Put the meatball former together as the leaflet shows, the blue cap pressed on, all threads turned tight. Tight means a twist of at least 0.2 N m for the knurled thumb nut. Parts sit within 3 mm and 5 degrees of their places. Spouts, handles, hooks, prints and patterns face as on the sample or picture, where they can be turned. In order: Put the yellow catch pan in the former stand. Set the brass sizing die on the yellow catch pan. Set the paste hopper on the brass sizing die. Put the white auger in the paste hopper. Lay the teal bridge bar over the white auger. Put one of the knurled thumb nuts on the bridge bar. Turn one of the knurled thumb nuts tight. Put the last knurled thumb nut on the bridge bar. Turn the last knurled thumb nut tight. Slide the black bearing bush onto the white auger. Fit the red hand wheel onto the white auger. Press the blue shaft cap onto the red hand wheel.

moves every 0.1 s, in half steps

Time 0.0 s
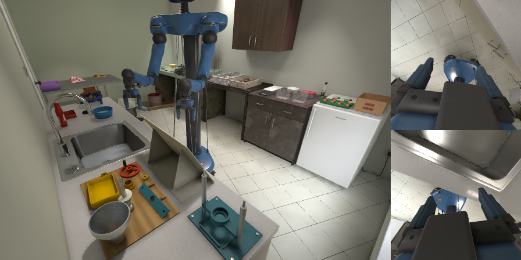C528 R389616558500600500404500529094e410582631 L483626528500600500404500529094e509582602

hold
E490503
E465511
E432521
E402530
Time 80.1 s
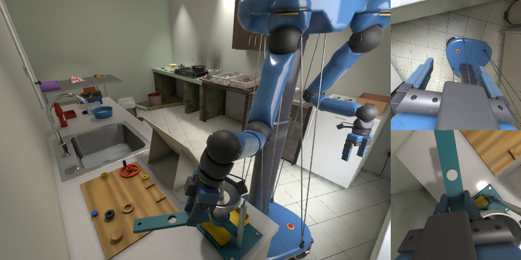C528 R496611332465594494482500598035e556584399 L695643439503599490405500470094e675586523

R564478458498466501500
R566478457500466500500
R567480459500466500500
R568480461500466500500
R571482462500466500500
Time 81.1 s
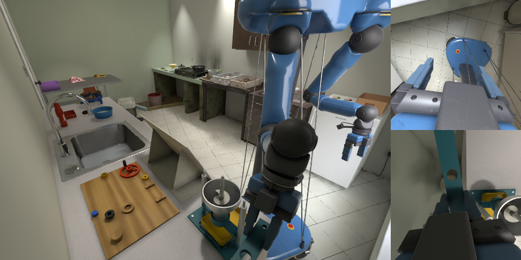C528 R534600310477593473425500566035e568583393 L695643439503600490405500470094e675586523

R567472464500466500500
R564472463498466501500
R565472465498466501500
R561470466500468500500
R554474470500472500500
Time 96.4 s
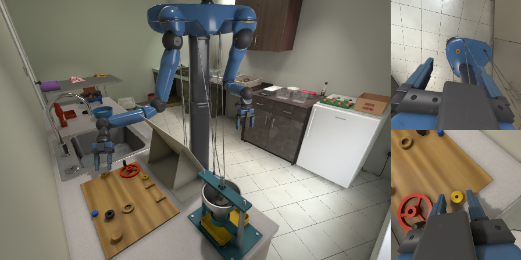C528 R385648427511573432401500484046e443594513 L580643527502599490404500471094e561586611

R503534483
R501522488
R502512495
hold
hold
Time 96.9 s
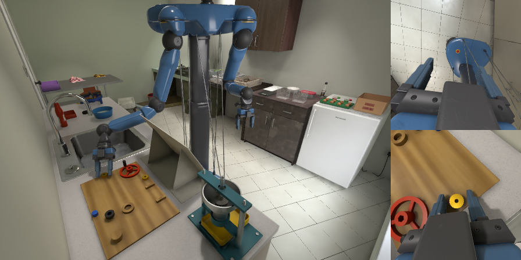C528 R385654424511573433401500484046e441593511 L580643527503599490404500471094e561586611

R501498502500500500494
hold
R500500500500500500494
R500500500500500500494
hold
hold
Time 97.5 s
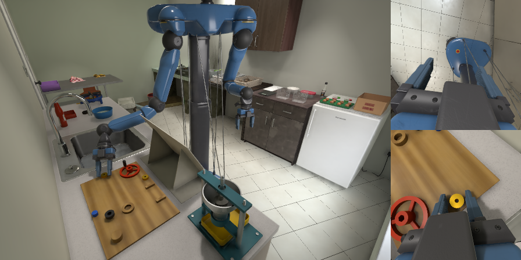C528 R385654424511573433401500484040e441593511 L580643527503599490404500471094e561586611

hold
hold
R500500500500500500494
hold
R500500500500500500494
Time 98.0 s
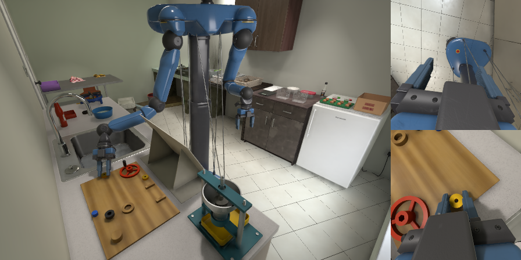C528 R385654424511573432401500484029e441593511 L580643527503599490404500471094e561586611

hold
R500500500500500500494
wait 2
R500484500
R501464502
R511444504
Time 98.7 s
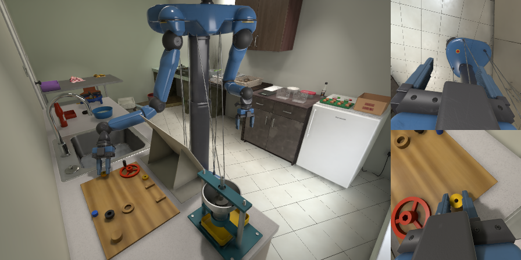C528 R386650425511573433401500484028e442594512 L580643527503600490404500471094e561586611

R521428507
R535414507
R546410508
R555410507499502498500
R558412500
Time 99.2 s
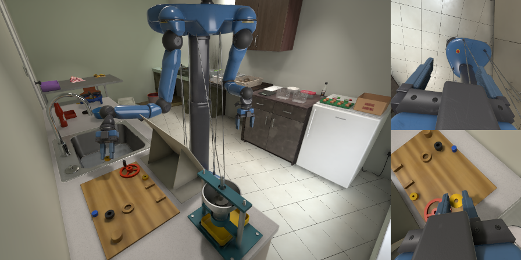C528 R396628427510573432401500486028e451597517 L580643527503599490404500471094e561586611

R563414491499502498500
R566418485500504500500
R569424477500504500500
R571432467499506498500
R574440455499506498500
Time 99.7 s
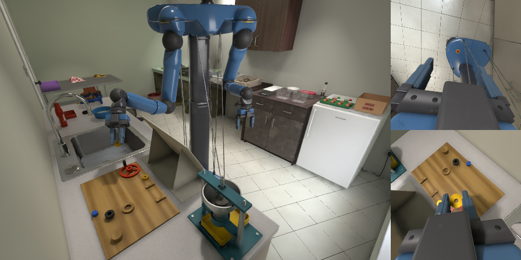C528 R414606422507573432400501490028e456598517 L580643527503599490404500471094e561586611

R577448449500506500500
R578458446500508500500
R582466444499508498500
R584474443497506499500
R586480444498506501500
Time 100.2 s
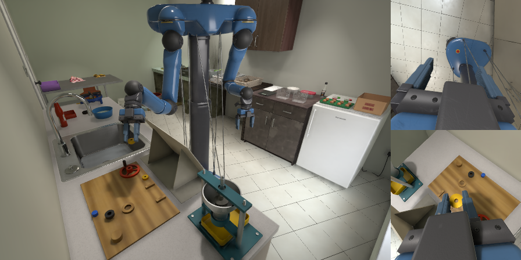C528 R436595407502573432400501497028e459597509 L580643527503599490404500471094e561586611

R587484446500506500500
R588488448500506500500
R591492449500506500500
R592496451499504498500
R592498452499504498500
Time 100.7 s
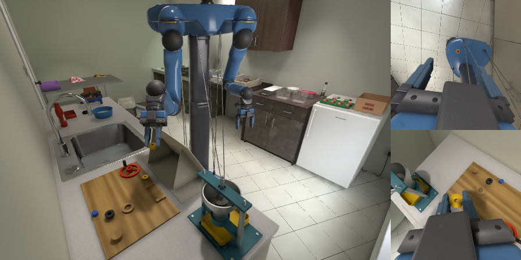C528 R461593392498573432400501503028e466594499 L580643527503599490404500471094e561586611

R593500454500504500500
R593502454500504500500
R594504456500504500500
R594506456499504498500
R593506459499504498500
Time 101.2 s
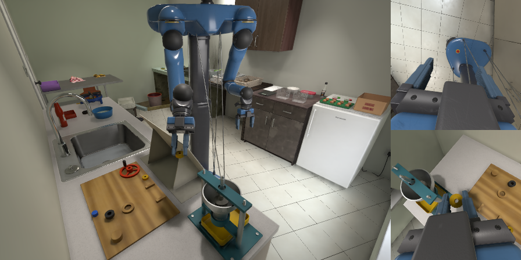C528 R487594379495573432400501508028e477589488 L580643527503599490404500471094e561586611

R584508463
R574510468500502500500
R554510478
R535510485
R514514493
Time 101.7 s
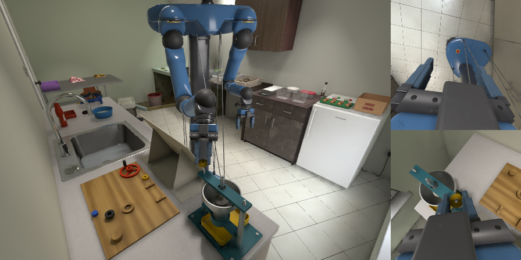C528 R505597371494573432400501510028e485583482 L580643527502600490404500471094e561586611

R504516500
R499510503
hold
hold
R500500500
R500500500500502500500
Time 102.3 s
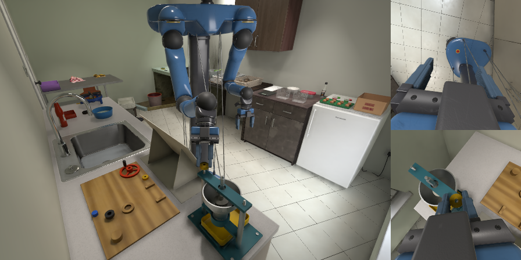C528 R506599371494573432400501510028e485584482 L580643527502599490404500471094e561586611

R500506500
R500514500
R498520501499500503500
R498518501
R500510500
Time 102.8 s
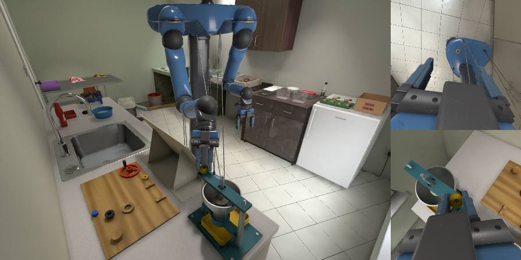C528 R506603371493573432401500510028e485584483 L580643527503599490404500471094e561586611

R500502500
R500502500500500500500
hold
R500502500500500500512
hold
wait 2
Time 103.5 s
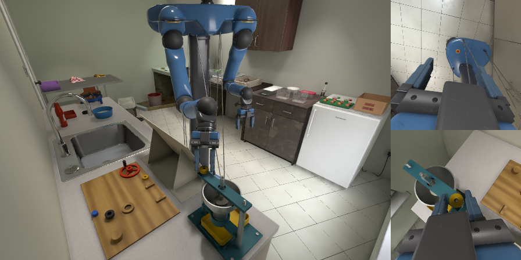C528 R506603371493573432401500511040e485585484 L580643527502600490404500471094e561586611

hold
hold
R500498500504498500500
R501498502511496499500
R501500502517496498500
R502502499521494498500
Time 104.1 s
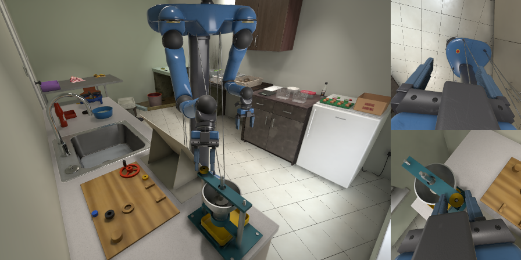C528 R506603371495578437400500508040e485583481 L580643527503599490404500471094e561586611

R502500499528492498500
R501502502532490498500
R499502503533488499500
R500500504534488501500
R500500504532490502500
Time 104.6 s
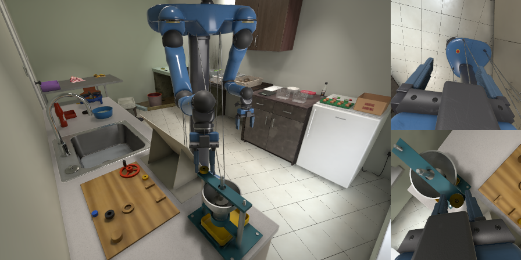C528 R506604372500593462400500499040e486572468 L580643527503599490404500471094e561586611

R502502504532490502500
R500502504532490502500
R499502503532490502500
R499502503528490502500
R499500503521492503500
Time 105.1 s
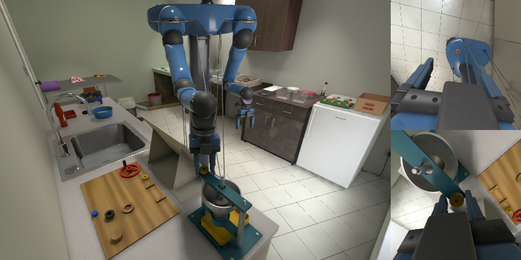C528 R506605372501600491401500489040e487555455 L580643527503599490404500471094e561586611

R499500503515496504500
R499500503510492502500
R499500503504460500500
R500498500502428499500
R500500500500414500500
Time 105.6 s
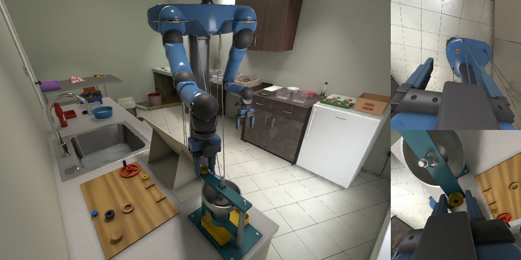C528 R506605373500600500409500459040e488546451 L580643527502599490404500471094e561586611

R500500500500412500500
R500500500500412500500
R500498500500412500500
R500498500500412500500
R500498500500412500500
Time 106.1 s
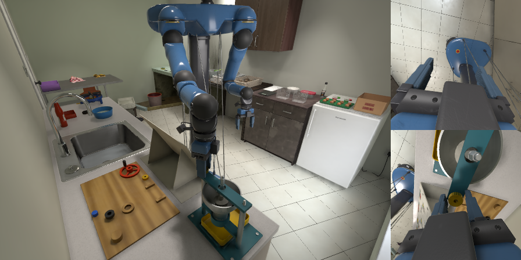C528 R506605373500600500470500405040e488546451 L580643527502600490404500471094e561586611

R500500500500412500500
R501500502500418500500
R501498502498450501500
hold
R500500500500498500500
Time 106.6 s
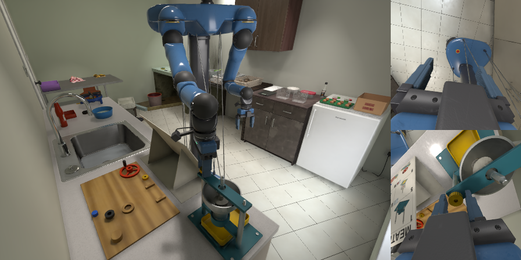C528 R506605373500600499525499403040e488547451 L580643527503600490404500471094e561586611

R500500500500500500494
hold
R500500500500500500494
R500500500
R500500500500500500494
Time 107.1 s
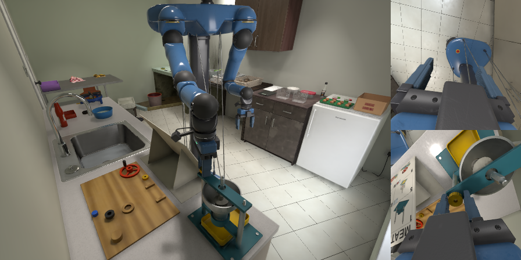C528 R506605373500600499525499403034e488547451 L580643527503600490404500471094e561586611

R500500500500500500494
hold
R499498498499500498494
hold
R499498498500500500494
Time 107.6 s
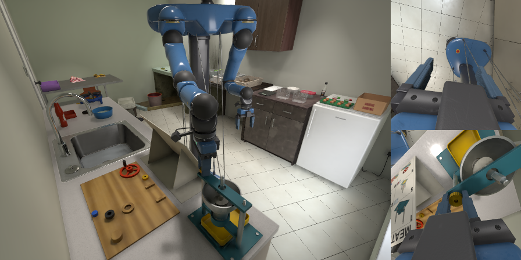C528 R506605373500600500525500403028e487547451 L580643527502599490404500471094e561586611

R500498500500508500500
R499498498500546500500
R499498498500586500500
R499498498500604500500
R499500498500608500500
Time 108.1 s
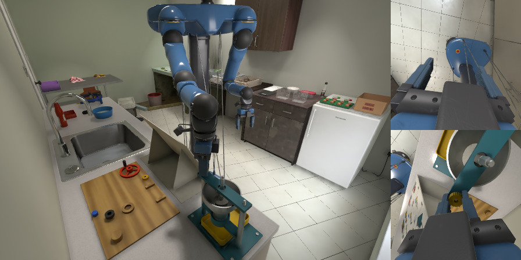C528 R506605373500600500472500404028e488546451 L580643527502599490404500471094e561586611

R499500498500608500500
R500500500500608500500
R500500500500608500500
R500500500500608500500
R500500500500606500500
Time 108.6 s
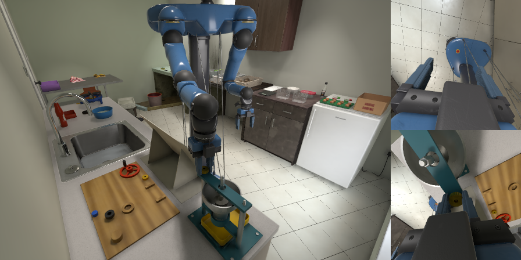C528 R506605373500600500403500475028e488546451 L580643527503599490404500471094e561586611

R500500500500606500500
R500500500500608500500
R500500500500608500500
R500500500500608500500
R500500500500608500500
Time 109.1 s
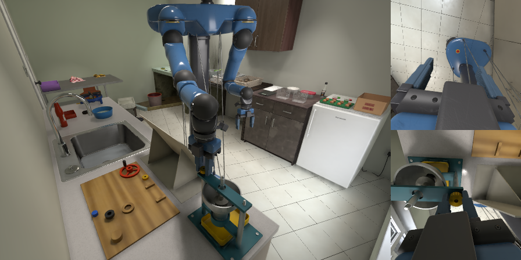C528 R506605373500600500428500570028e488546451 L580643527503599490404500471094e561586611

R500500500500608500500
R500500500500608500500
R500500500500608500500
R502500499500608500500
R502500499500608500500
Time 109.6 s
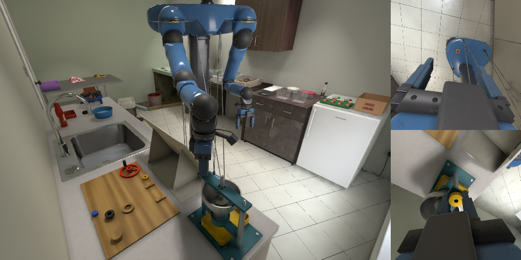C528 R506605373500600500523500597028e488546451 L580643527503599490404500471094e561586611

R502500499500608500500
R502500499500608500500
R502500499500600500511
R502500499500562500500
hold
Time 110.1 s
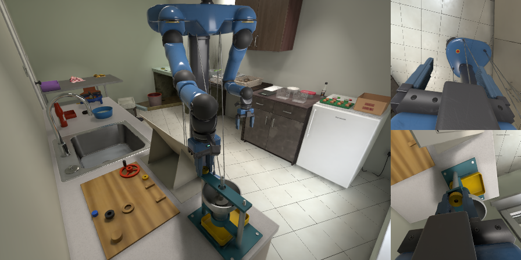C528 R506605373500600500590500544035e488546451 L580642527503599490404500471094e561586611

R500500500
hold
hold
hold
hold
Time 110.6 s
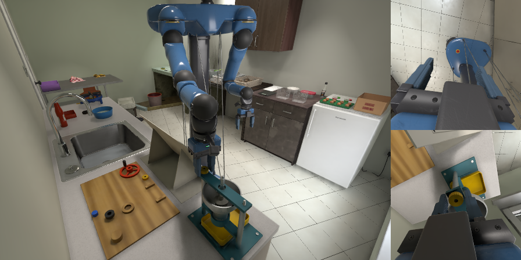C528 R506605373500600500590500543039e488546451 L580643527503599490404500471094e561586611

R500498500500454500500
R500498500500408500500
R500500500500392500500
R500500500500392500500
R500498500500390500500
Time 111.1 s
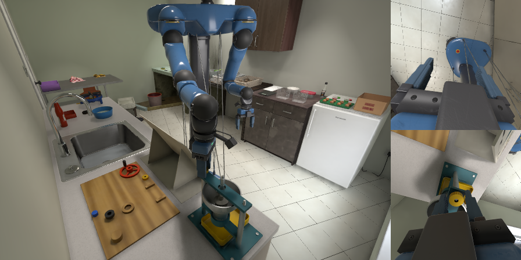C528 R506605373500600500526500597039e488546451 L580643527502600490404500471094e561586611

R500498500500390500500
R500500500500390500500
R500500500500390500500
R500500500500392500500
R499500503500392500500
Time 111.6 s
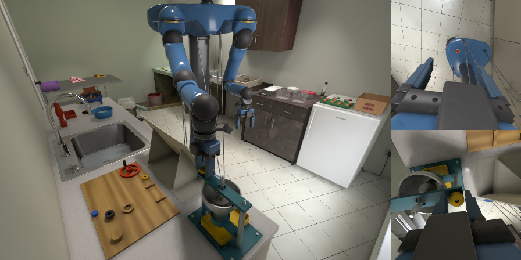C528 R506605373500600500429500571039e488546451 L580643527502600490404500471094e561586611

R498498501500390500500
R500498500500390500500
R500498500500392500500
R500500500500392500500
R500500500500390500500
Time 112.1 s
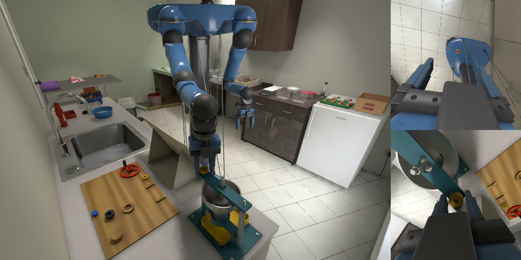C528 R506605373500600500403500475039e488546451 L580643527503599490404500471094e561586611

R500498500500390500500
R500498500500390500500
R500500500500390500500
R501500502498392501500
R501498502498392501500
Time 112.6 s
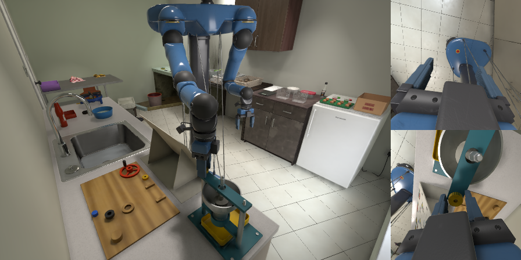C528 R506605373500600499473499404039e487547451 L580643527503600490404500471094e561586611

R501500502500390500500
R500500500500390500500
R500500500500392500500
R500498500500392500500
R498498501500390500500
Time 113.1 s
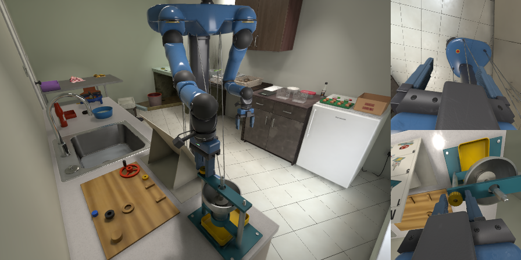C528 R506605373501600500570499429039e487547451 L580643527503600490404500471094e561586611

R498500501500390500500
R500500500500390500500
R500498500500398500500
R500498500498438501500
R500500500500478500500
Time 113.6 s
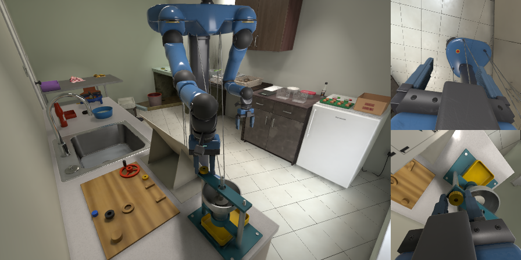C528 R506605373500600500600500501039e487546451 L580643527502600490404500471094e561586611

hold
R500498500500500500494
hold
R501500502500502500494
hold
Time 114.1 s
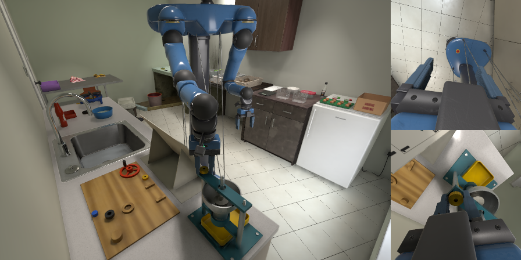C528 R506605373500600501600500501033e488546451 L580643527503600490404500471094e561586611

R500498500500500500494
hold
R500498500500500500494
hold
R500498500500508500494
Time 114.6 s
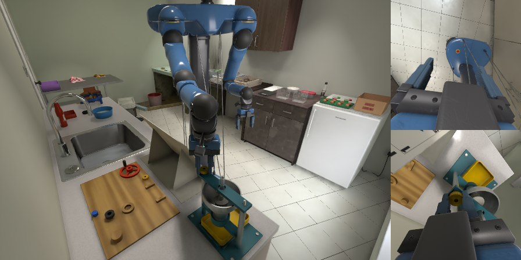C528 R506605373500600501600500500029e487546451 L580643527503600490404500471094e561586611

R500498500500546500500
R500498500500588500500
R500498500498606501500
R500498500498608501500
R502498499500608500500
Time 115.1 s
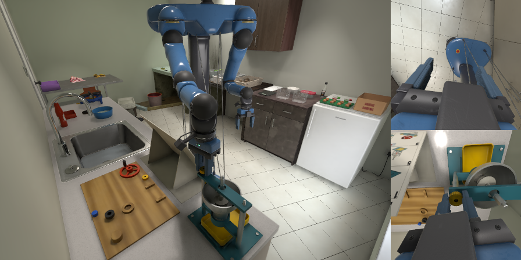C528 R506605373501600500566500425029e487547451 L580643527503600490404500471094e561586611

R502498499500610500500
R502498499498610501500
R502498499500610500500
R502498499500610500500
R502498499500610500500
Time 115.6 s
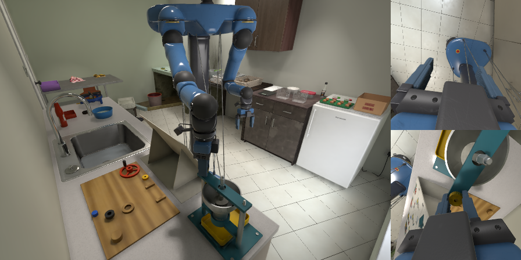C528 R506605373500600500467500405029e487547451 L580642527503599490404500471094e561586611

R502498499500608500500
R501498497500608500500
R501498497500610500500
R501498497500610500500
R501498497500610500500
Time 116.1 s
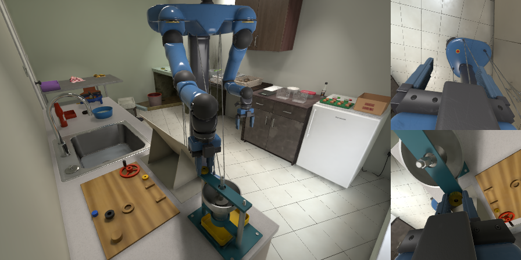C528 R506605373500600500402500480029e488547451 L580642527503599490404500471094e561586611

R499498498500610500500
R499498498500608500500
R499498498500608500500
R501498497500610500500
R499498498500610500500
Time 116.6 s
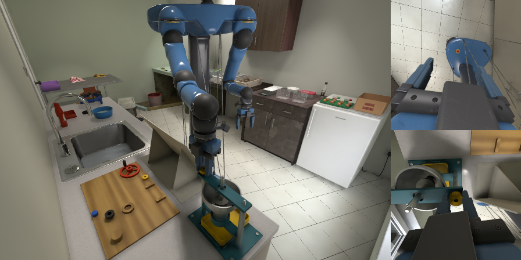C528 R506605373499600500434500575029e488546451 L580642527503599490404500471094e561586611

R499498498500610500500
R499498498500610500500
R500498500500610500500
R500498500500610500500
R500498500500610500500
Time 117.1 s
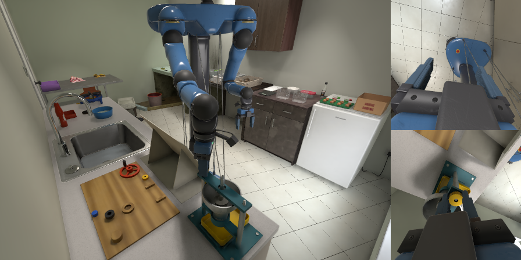C528 R506605373500600501532500595029e488546451 L580643527503600490404500471094e561586611

R500498500500608500500
R500498500500608500500
R500498500500602500510
R500498500500564500500
R500498500500522500500
